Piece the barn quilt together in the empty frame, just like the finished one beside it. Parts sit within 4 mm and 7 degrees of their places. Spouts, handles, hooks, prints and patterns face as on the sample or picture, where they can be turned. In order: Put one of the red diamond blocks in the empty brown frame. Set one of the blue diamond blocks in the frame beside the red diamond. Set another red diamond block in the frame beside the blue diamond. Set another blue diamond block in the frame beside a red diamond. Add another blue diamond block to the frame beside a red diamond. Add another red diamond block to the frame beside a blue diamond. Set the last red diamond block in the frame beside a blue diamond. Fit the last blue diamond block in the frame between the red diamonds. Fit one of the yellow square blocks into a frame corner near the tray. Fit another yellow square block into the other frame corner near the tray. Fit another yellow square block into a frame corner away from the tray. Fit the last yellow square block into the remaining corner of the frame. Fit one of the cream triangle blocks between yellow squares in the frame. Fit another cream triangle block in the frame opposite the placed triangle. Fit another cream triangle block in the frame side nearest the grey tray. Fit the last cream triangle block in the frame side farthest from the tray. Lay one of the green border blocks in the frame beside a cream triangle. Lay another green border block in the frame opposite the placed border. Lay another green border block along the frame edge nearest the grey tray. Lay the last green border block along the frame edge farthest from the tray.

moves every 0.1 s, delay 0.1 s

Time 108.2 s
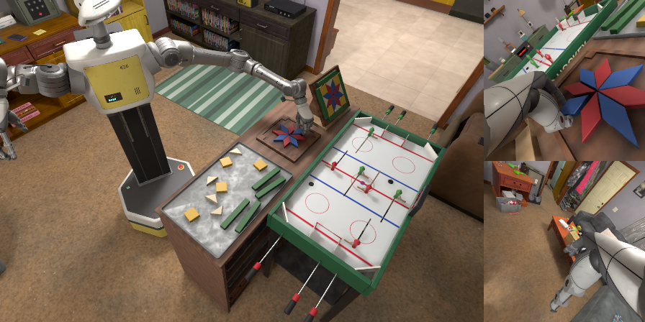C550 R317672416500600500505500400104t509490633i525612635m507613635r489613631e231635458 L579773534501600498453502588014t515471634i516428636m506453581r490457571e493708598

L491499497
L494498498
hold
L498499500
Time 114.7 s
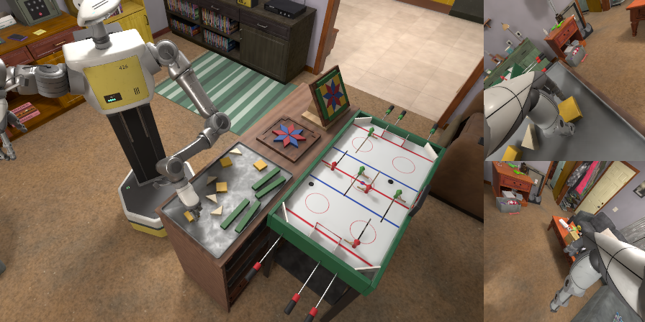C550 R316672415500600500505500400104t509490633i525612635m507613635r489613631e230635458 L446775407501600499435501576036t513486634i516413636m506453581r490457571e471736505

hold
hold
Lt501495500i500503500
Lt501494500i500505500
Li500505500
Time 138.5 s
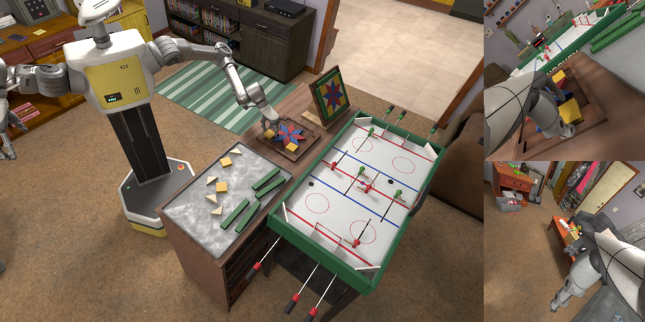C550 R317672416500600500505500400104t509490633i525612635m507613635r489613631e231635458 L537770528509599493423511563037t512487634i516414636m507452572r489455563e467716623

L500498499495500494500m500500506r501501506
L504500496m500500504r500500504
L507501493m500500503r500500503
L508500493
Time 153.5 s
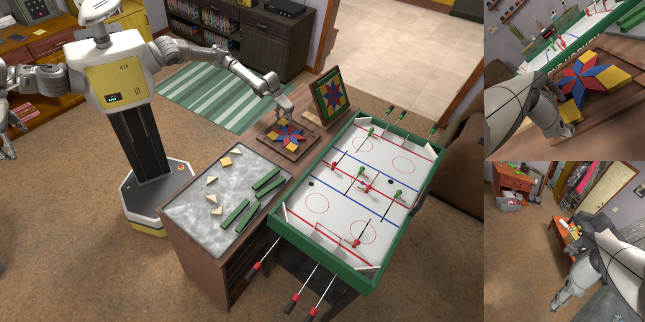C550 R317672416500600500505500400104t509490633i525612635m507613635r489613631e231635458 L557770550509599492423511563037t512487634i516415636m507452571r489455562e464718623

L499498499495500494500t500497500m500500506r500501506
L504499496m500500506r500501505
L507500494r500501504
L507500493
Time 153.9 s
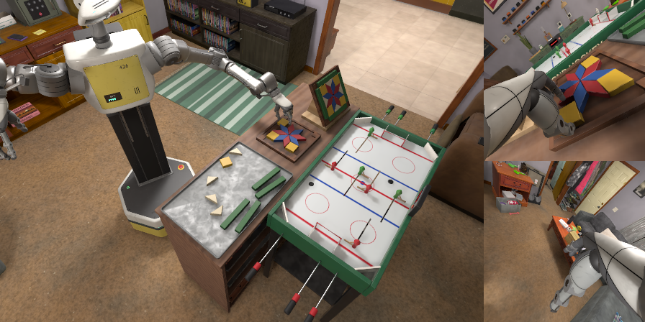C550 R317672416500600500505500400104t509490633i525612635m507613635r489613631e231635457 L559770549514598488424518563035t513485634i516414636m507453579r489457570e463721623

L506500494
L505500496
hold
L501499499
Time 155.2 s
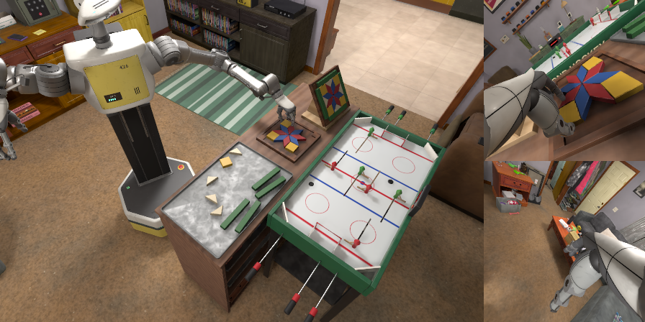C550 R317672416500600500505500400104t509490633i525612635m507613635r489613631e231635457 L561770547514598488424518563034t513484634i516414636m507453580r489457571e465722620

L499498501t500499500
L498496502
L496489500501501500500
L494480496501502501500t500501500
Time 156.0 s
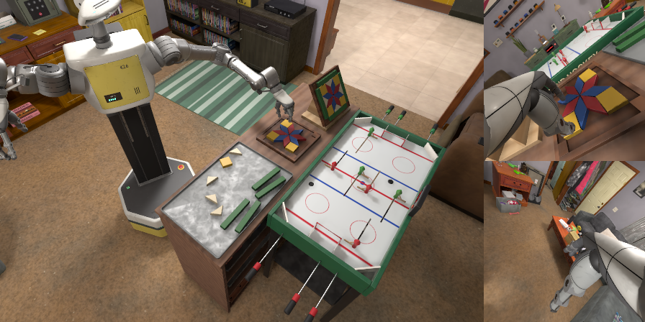C550 R317672416500600500505500400104t509490633i525612635m507613635r489613631e231635457 L553755540509599492429512569034t513484635i516414636m507453580r489457571e470711624

L465471465506508507500m500500501
L463479461507506507500
L462489459508505508500
L461497458509503508500
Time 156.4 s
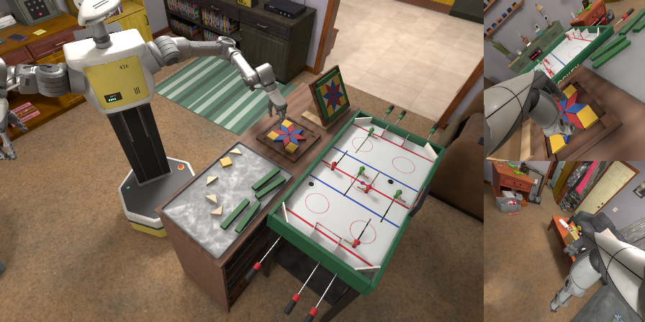C550 R317672416500600500505500400104t509490633i525612635m507613635r489613631e231635457 L538747524499600502435498576034t513484635i516414636m507453580r489457571e479703619

L461504458507501506500
L460508459505500504500
L459511462501501502500
L459514464497503499500
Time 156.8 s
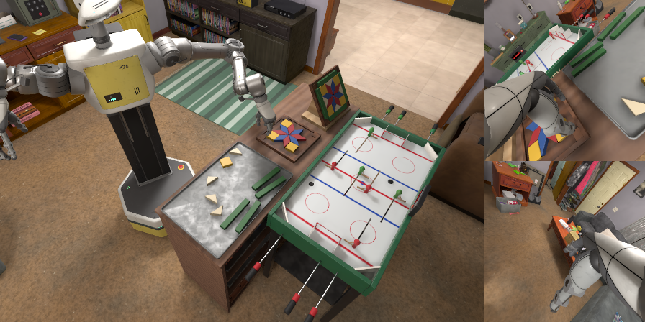C550 R317672415500600500505500400104t509490633i525612635m507613635r489613631e231635458 L522750507493599510436488576034t513484635i516414636m507453580r489457571e489703608

L456516467495505497500
L454516470495507497500
L452517472495508498500
L452517474496509499500
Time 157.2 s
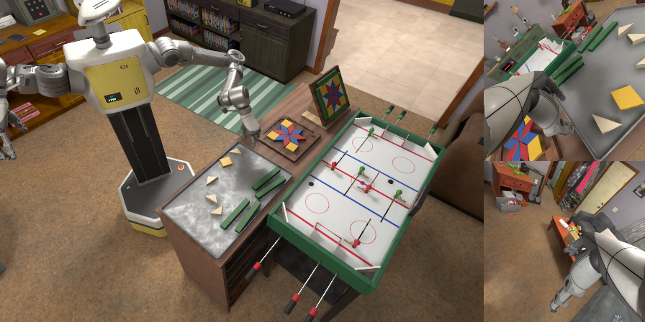C550 R317672416500600500505500400104t509490633i525612635m507613635r489613631e231635458 L503757493498600504443495582034t513484635i516414636m507453580r489457571e487716600

L453517477496509499500
L456516480496508499500
L462515483497507499500
L471514487498506499500
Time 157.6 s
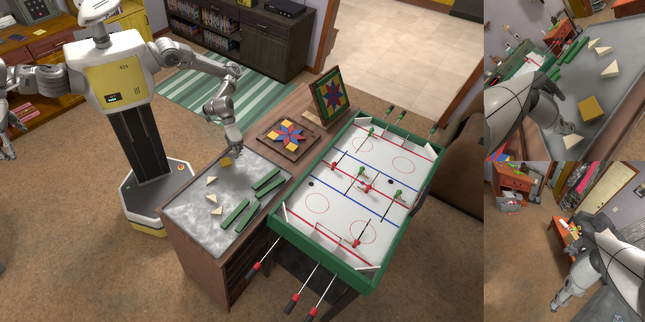C550 R316672416500600500505500400104t509490633i525612635m507613635r489613631e231635458 L485764484500600500453500588034t513484635i516414636m507453580r489457571e482729593

L481513492499504500500
L489510496499502500500
L495506499
hold
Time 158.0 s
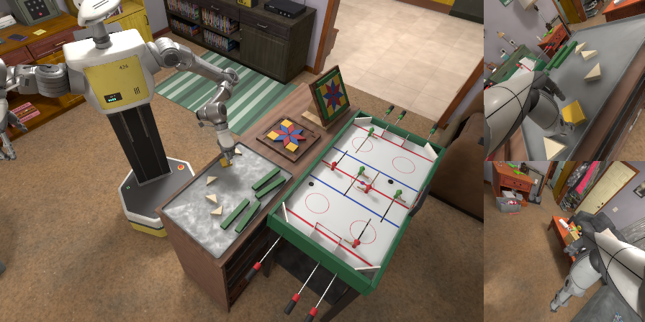C550 R316672415500600500505500400104t509490633i525612635m507613635r489613631e231635458 L480769481501600499457502590034t513484635i516414636m507453580r489457571e479734591

hold
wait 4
L501499501
hold
hold
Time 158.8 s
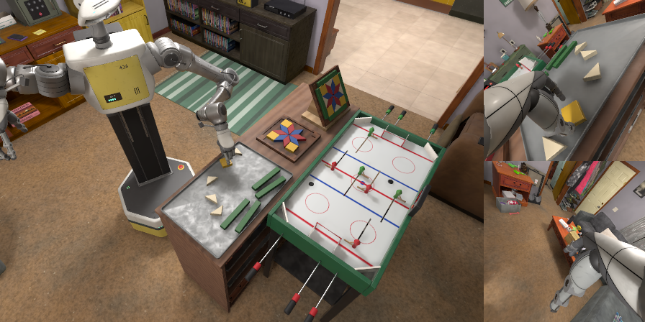C550 R316672416500600500505500400104t509490633i525612635m507613635r489613631e231635458 L480769481501600499457502590034t513484635i516414636m507453580r489457571e480733591

hold
L500504501
L499508501
L499511501
L500511501
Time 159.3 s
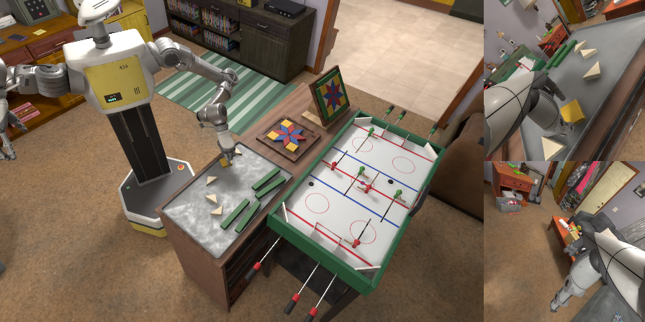C550 R316672416500600500505500400104t509490633i525612635m507613635r489613631e231635458 L480771481501600499457501590034t513484635i516414636m507453580r489457571e478735591

L500510501
L500507501
hold
L500501500
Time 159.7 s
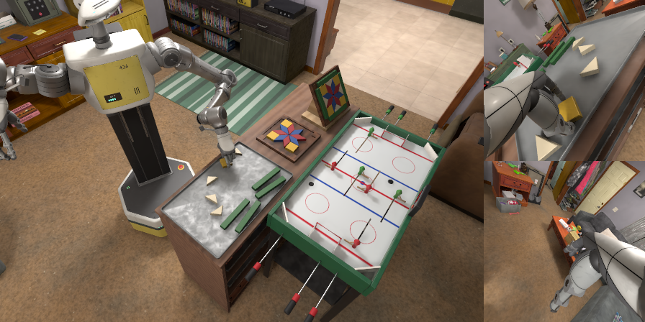C550 R316672416500600500505500400104t509490633i525612635m507613635r489613631e231635458 L480775481501600499457501590034t513484635i516414636m507453580r489457571e477736592

hold
hold
Lt500499500i500502500
Lt501496500i500505500
Li500505500
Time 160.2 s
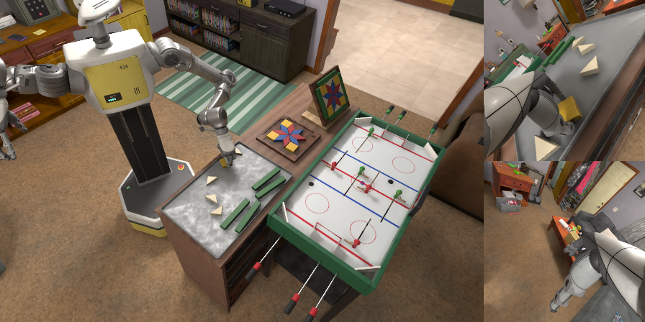C550 R316672416500600500505500400104t509490633i525612635m507613635r489613631e231635458 L480775481501600499457502590032t513483635i516416636m507453580r489457571e477736592

Lt501496500i500506500
Lt500499499i500502499
Lt500494499i500506499m500500498r500500499
Lt501492499i501507499m500500496r500500497
Lt501492499i501507499
Lt501492499i501508499m500500497r500500497
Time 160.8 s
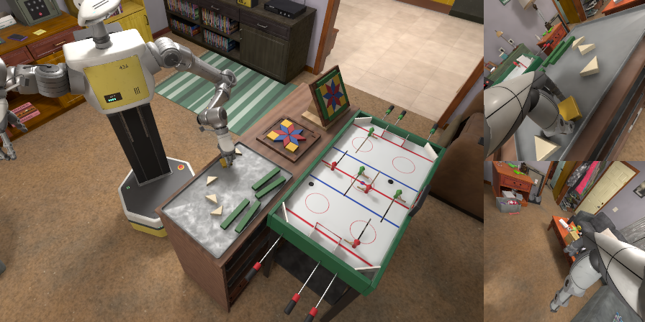C550 R316672416500600500505500400104t509490633i525612635m507613635r489613631e231635458 L480775481501600499457502590029t513481634i516419635m507452578r489457569e477736592

Lt500492499m500500497r500500497
Lt500493499m500500497r500500497
L500497501t500493499m500500497r500500497
L501490501t500493499m500500497r500499497
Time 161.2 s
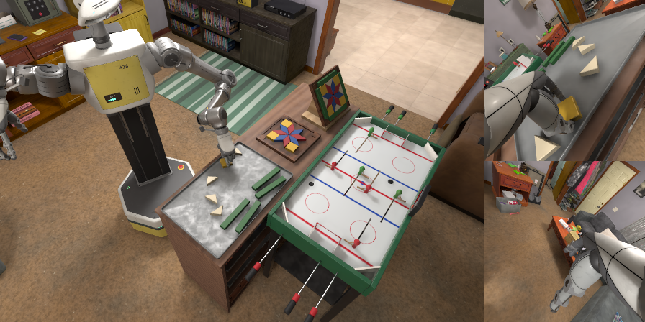C550 R316672416500600500505500400104t509490633i525612635m507613635r489613631e231635458 L480775481501600499457501590029t513481634i517419635m507452574r489457565e477736592

L504482501501498501500
L512476502502495502500t500492499m500499497
L522474504503492502500t500492499r500499499
L534477508504489502500
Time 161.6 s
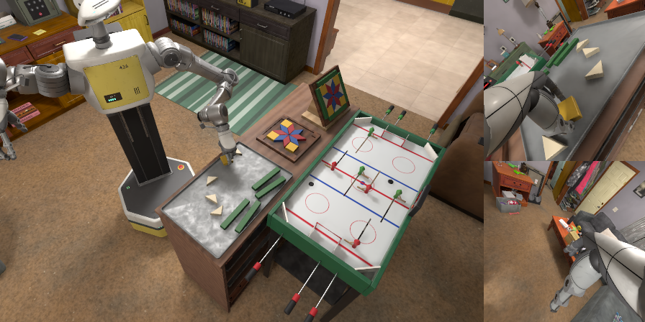C550 R316672416500600500505500400104t509490633i525612635m507613635r489613631e231635458 L484767481499600501452499588029t513481634i517419635m507452570r489456563e482732590

L544481512505488503500
L550487515505489503500
L552491517504491502500
L553494519504493502500
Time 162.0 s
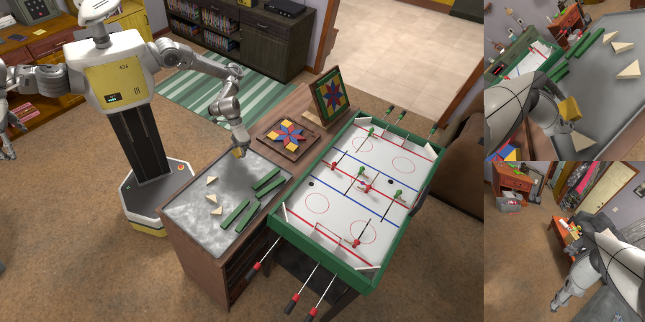C550 R316672416500600500505500400104t509490633i525612635m507613635r489613631e230635458 L502761486494600507439491579029t513481634i517419635m507451569r489455562e488722592

L553496521503495502500
L553497521503496502500
L551499521502496501500
L551500521502496500500
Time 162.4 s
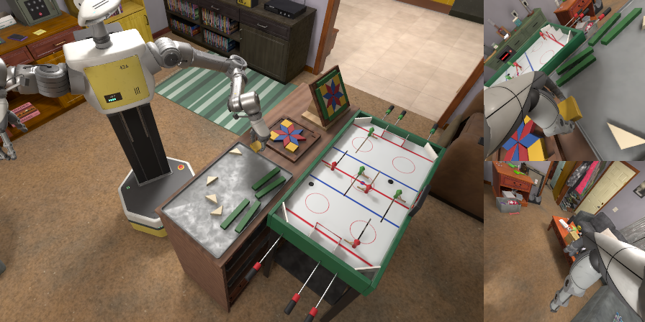C550 R317672416500600500505500400104t509490633i525612635m507613635r489613631e230635458 L524760495489599511434485574029t513481634i517419635m507451569r489455562e492714595

L551500522501496500500
L551499522500497499500
L550499522499497498500
L550498523498497497500
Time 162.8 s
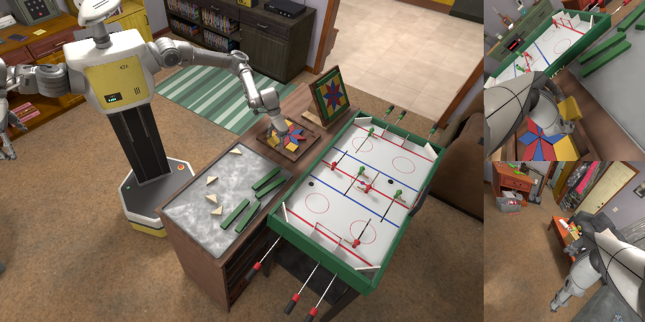C550 R317672416500600500505500400104t509490633i525612635m507613635r489613631e230635458 L546760504488599511431484570029t513481634i517419635m507451569r489455562e494709595

L550498523497497495500
L549500523496497494500
L548502523495497494500
L547504523495496494500
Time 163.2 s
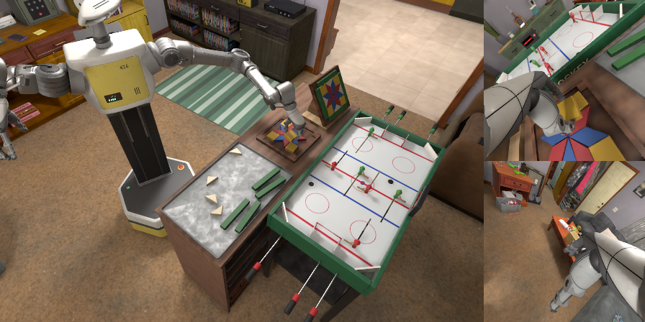C550 R317672416500600500505500400104t509490633i525612635m507613635r489613631e230635458 L568760514493600506427491568029t513481634i517419635m507451569r489455562e495707595

L543506521496496494500
L535509517497497495500
L527510513498498496500
L517510509499498497500
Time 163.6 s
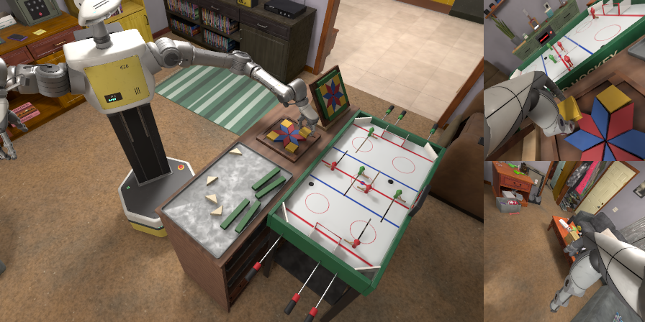C550 R317672416500600500505500400104t509490633i525612635m507613635r489613631e230635458 L585763522499600500424499564029t513481634i517419635m507451569r489455562e496709590

L508508505
L502505502
hold
hold
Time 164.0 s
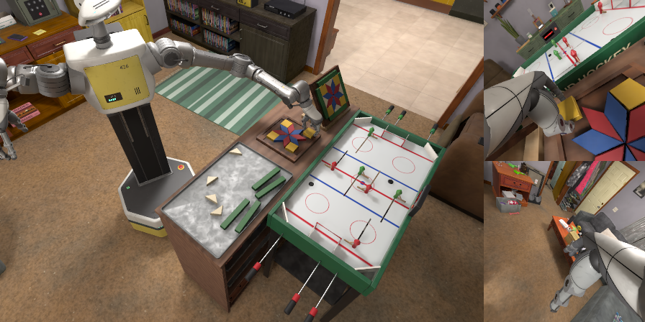C550 R317672416500600500505500400104t509490633i525612635m507613635r489613631e230635458 L589767524501600499423501563029t513481634i517419635m507451569r489455562e496710589

hold
hold
L498498500
L498497499
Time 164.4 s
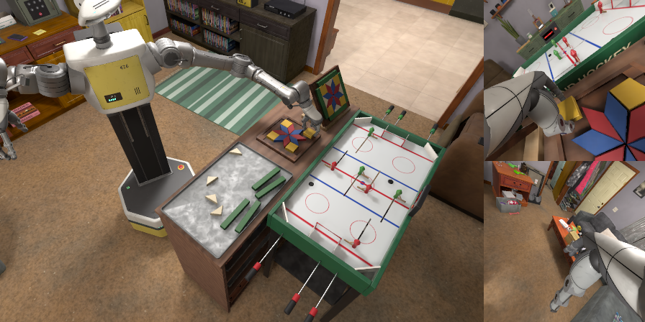C550 R317672416500600500505500400104t509490633i525612635m507613635r489613631e230635458 L589767524501600499423501563029t513481634i517419635m507451569r489455562e496710589

hold
hold
hold
L499502501
L498505501
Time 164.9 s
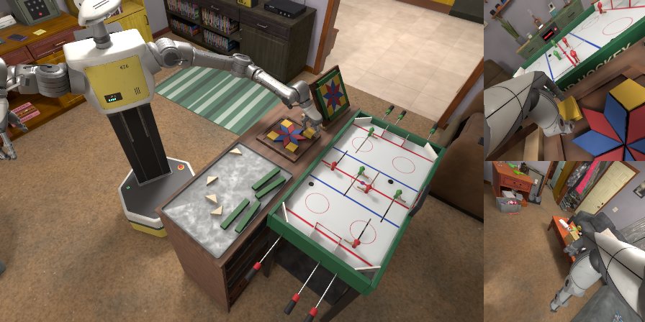C550 R317672416500600500505500400104t509490633i525612635m507613635r489613631e230635458 L589767524501600499423501563029t513481634i517419635m507451569r489455562e496710589

L498506499
L497504498
L497502499
L498502500
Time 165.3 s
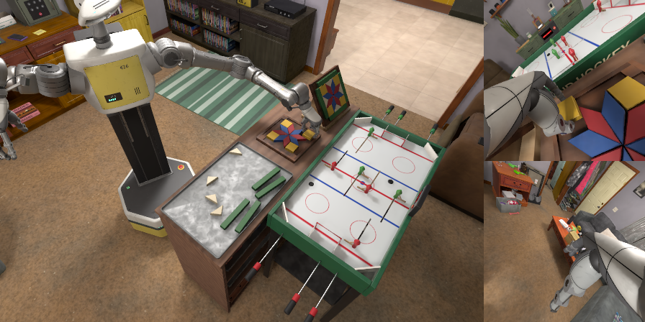C550 R317672416500600500505500400104t509490633i525612635m507613635r489613631e230635458 L588769523501600499423501563029t513481634i516419635m507451569r489455562e496712588

L498503500
L498505500
L499505500
L499503500
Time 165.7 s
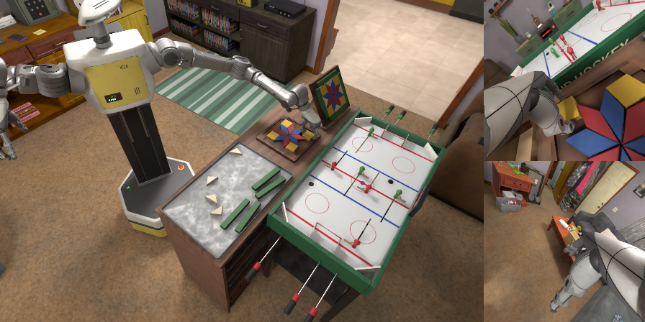C550 R317672416500600500505500400104t509490633i525612635m507613635r489613631e230635458 L588772523501600499423501563029t513481634i516419635m507451569r489455562e496713587

hold
L499499501
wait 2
Lt500494499i500505499
Lt500498500i500502500
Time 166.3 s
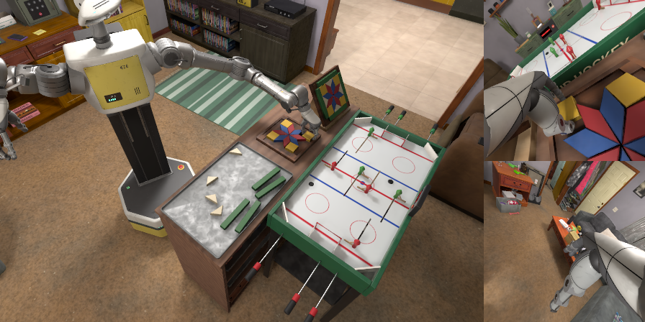C550 R317672416500600500505500400104t509490633i525612635m507613635r489613631e230635458 L588772523501600499423501563029t513481634i516419635m507451569r489455562e495713587

Lt500501500i500499500
hold
Lt500501500i500499500
Lt500501500i500499500
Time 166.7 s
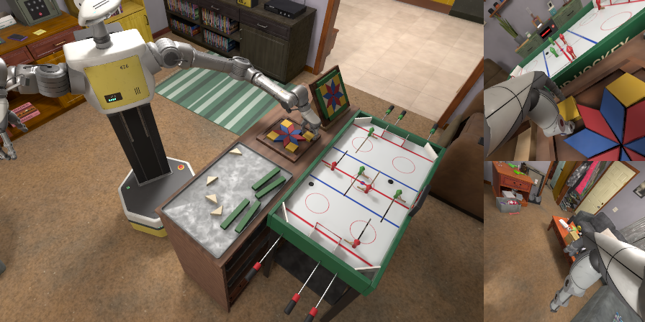C550 R317672416500600500505500400104t509490633i525612635m507613635r489613631e230635458 L588772523501600499423501563032t513483634i516418635m507451569r489455562e495713587

Lt499503500i500498500
hold
Lt500501500i500498500m500501504r500501504
Li500498500m500500506r500501506
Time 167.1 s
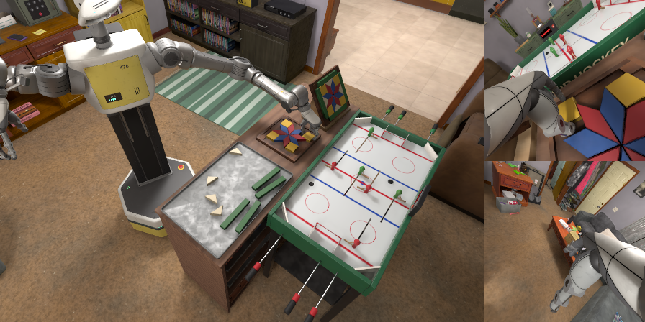C550 R317672416500600500505500400104t509490633i525612635m507613635r489613631e230635458 L588772523501600499423501563035t513485634i516416635m507451570r489455562e495713587

Lt500499500m500500507r500501506
L500497500503500504500m500501506r500501505
L500495499507500508500m500501504
L500493497508500510500m500501503
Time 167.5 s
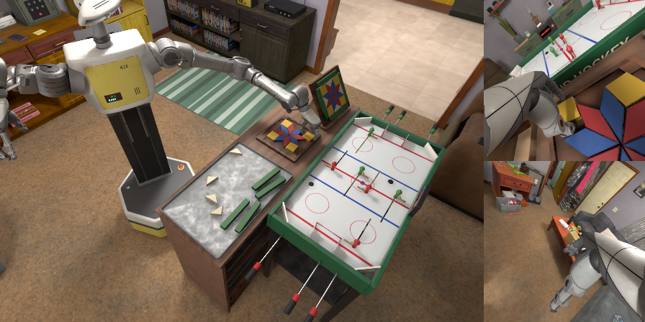C550 R317672416500600500505500400104t509490633i525612635m507613635r489613631e230635458 L588772523497600502423497563034t513484634i516414635m507453578r489457570e498711584

L499494497508500509500r500500501
L496495501505500506500
L493497505
L492498508
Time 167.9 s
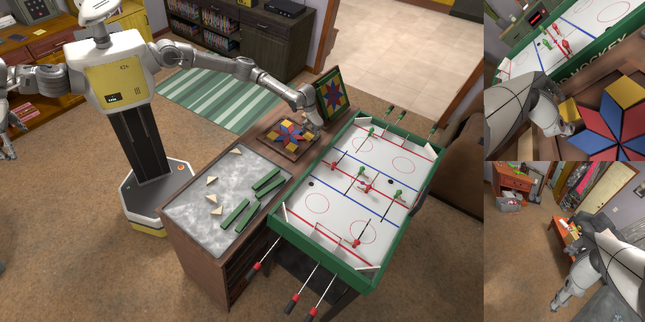C550 R317672415500600500505500400104t509490633i525612635m507613635r489613631e230635458 L587770523486598511424482562034t513484634i516414635m507453580r489457571e501708580

L492499508
L493500507
L494499505
L496499503
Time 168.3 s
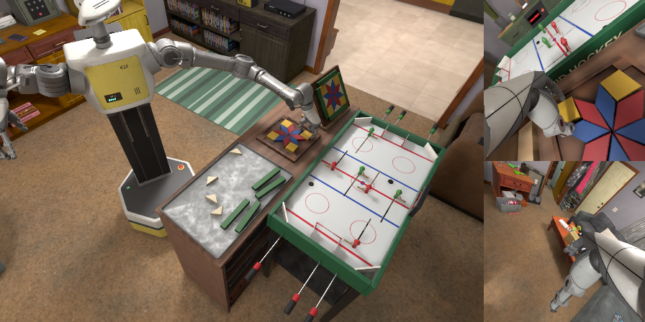C550 R317672416500600500505500400104t509490633i525612635m507613635r489613631e230635458 L585770526486598511424483562034t513484634i516414635m507453580r489457571e499708584

L497499503
hold
hold
hold
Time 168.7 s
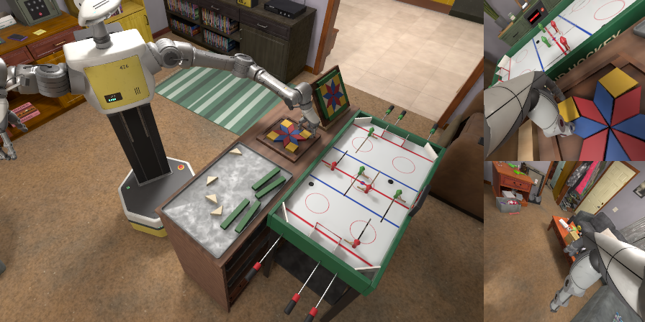C550 R317672416500600500505500400104t509490633i525612635m507613635r489613631e230635458 L584770526486598511424483563034t513484634i516414635m507453580r489457571e499708585

L500497499
L500495499
L498491498
L495487498
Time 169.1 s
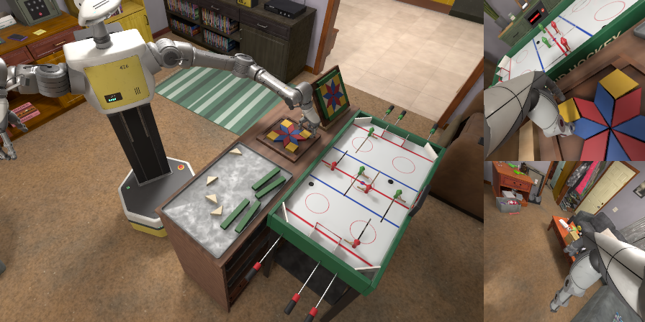C550 R317672416500600500505500400104t509490633i525612635m507613635r489613631e230635458 L584769526486598511424483562034t513484634i516414635m507453580r489457571e499707585

L492484496501500500500
L489482494
L489484493
L490488495
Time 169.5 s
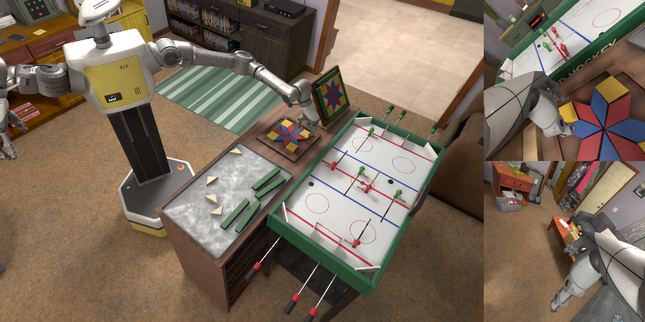C550 R317672416500600500505500400104t509490633i525612635m507613635r489613631e230635458 L581762523487598512424482562034t513484634i516414635m507453580r489457571e499704588

hold
hold
L499499500
hold
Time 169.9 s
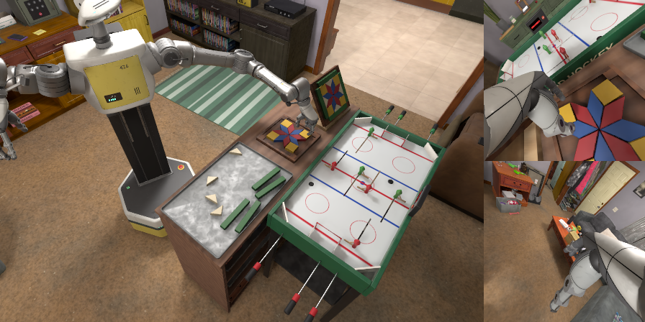C550 R317672416500600500505500400104t509490633i525612635m507613635r489613631e230635458 L579761523486598512424482562034t513484634i516414635m507453580r489457571e499704588

hold
Lt500503500i501496501m499500504
Lt498511501i503488502m499498522
Lt497519500i505480500m498475544
Lt497521499i506481499m500442547
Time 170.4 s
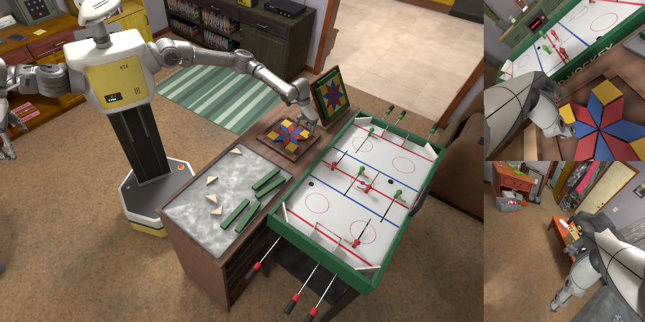C550 R317672416500600500505500400104t509490633i525612635m507613635r489613631e230635458 L579761523486598512424482562054t511495635i519401637m506449607r489457571e499704588

Lt498515498i506488498m501441529
Li504494498m502462508
Li502497500m501485500
hold
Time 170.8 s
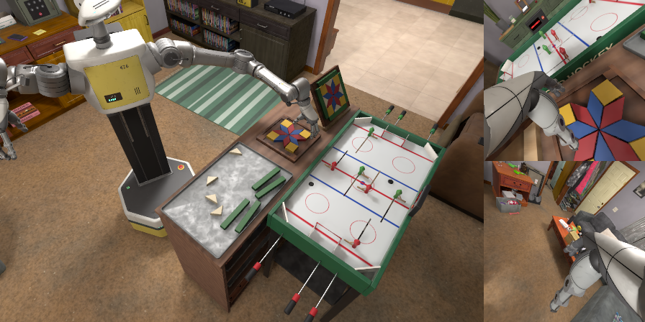C550 R317672416500600500505500400104t509490633i525612635m507613635r489613631e230635458 L579761523486598512424482562104t509510633i525388635m507390635r489457571e499704588

L498498500t500497501i500505501m500502500
L493493497t501493501i500509501m500507500
L486486492t502490501i500511501m500510500
L477479486t502490500i500510500m500511500
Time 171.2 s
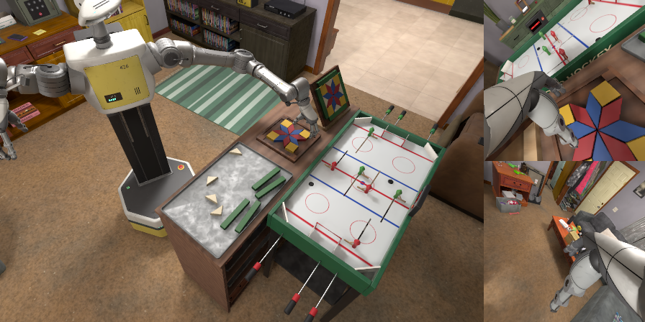C550 R317672416500600500505500400104t509490633i525612635m507613635r489613631e230635458 L577759521486598512424482562090t510503634i525397636m507395635r489457571e499703590

L470474481500499501500t501491500i500510500m500511500
L464471476t501491500i500510500m500511500e502488505
L460471473t502491500i500510500m500510500
L459472470501500502500t502491500i500511500m500510500
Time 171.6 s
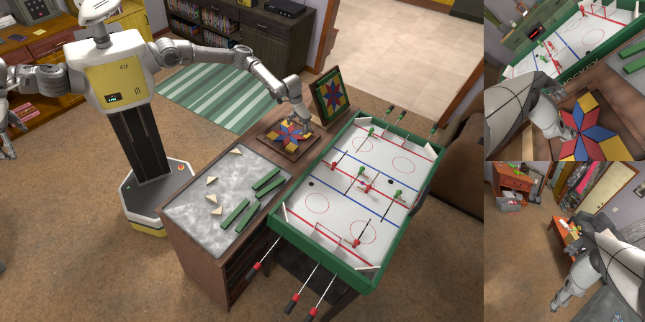C550 R317672416500600500505500400104t509490633i525612635m507613635r489613631e231635458 L563748511486598512423482562065t512491634i525410636m507409635r489457571e499699593

L458475469501499502500t501491500i500511500m500511500
L458479467t502491500i500505500m500505500
L458483465500499501500t501492500i500504500m500505500
L458487463500498502500t500498499i500504499m500503499r500500499
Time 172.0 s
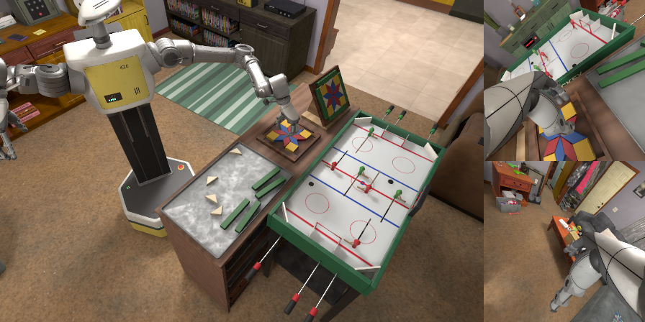C550 R317672416500600500505500400104t509490633i525612635m507613635r489613631e231635458 L546739497485598513423480560044t514480634i525420636m506419635r489457571e501698588

L458492462500498502500t500501500i500501500m500501500r499500500
L459498460500498501500t500499500m501500500r500500501
L461502459500498501500t500496500i500501500m500501500r500499500
L462504458500498501500t500499500i501500500m500501500r501500500
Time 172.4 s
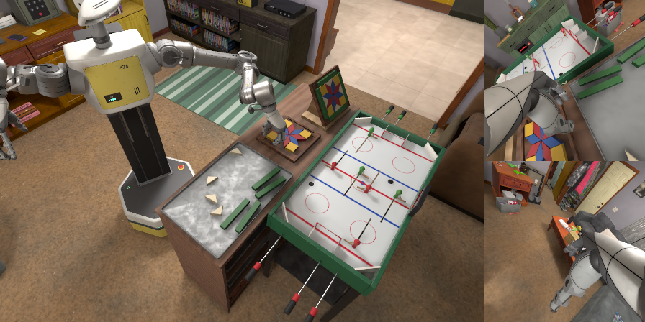C550 R317672416500600500505500400104t509490633i525612635m507613635r489613631e231635458 L529738480483598513421479557041t514478634i525421635m507421635r489457571e504703575

L462506459t500499500
L462508459499499499500i500499500m500499500
L463509459498499497500r499500500
L463511459497499496500
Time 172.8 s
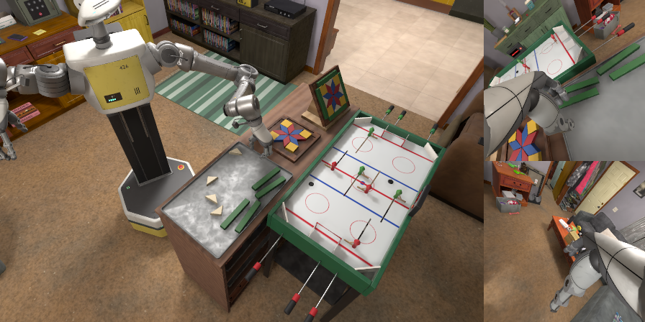C550 R317672416500600500505500400104t509490633i525612635m507613635r489613631e230635458 L514742462485598511419481556040t514478634i526421635m507421635r490457571e504711557

L463513459496500496500
L464515460496501496500
L465516460496503495500
L466517460496505495500
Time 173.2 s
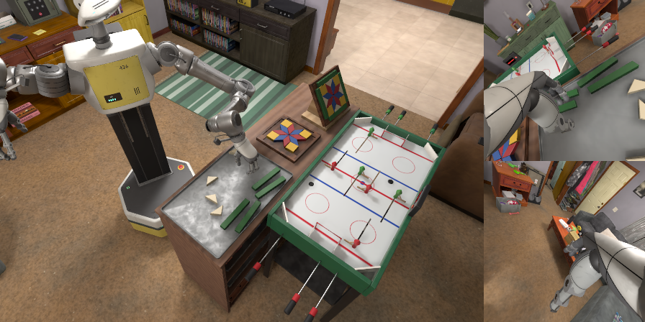C550 R316672415500600500505500400104t509490633i525612635m507613635r489613631e230635458 L499748444491599507419489558040t514478634i525421635m507420635r489457571e498720540

L466519460496506496500
L467521460496507496500
L468521461496509497500e483511470
L470522463496509497500e484508473
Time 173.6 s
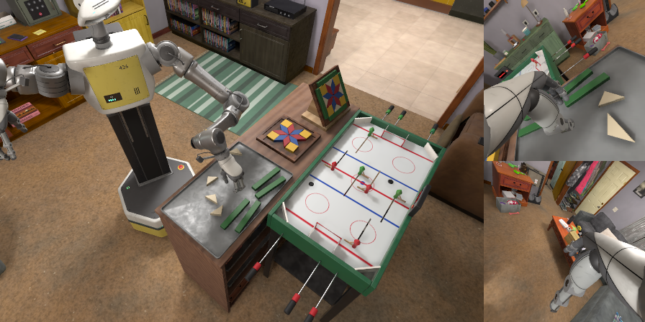C550 R316672415500600500505500400104t509490633i525612635m507613635r489613631e230635458 L485757426498600503425496566040t514478634i525421635m507420635r489457571e491726525

L473522465496509498500
L478520471497508498500
L483518478498506499500
L490514486498504499500
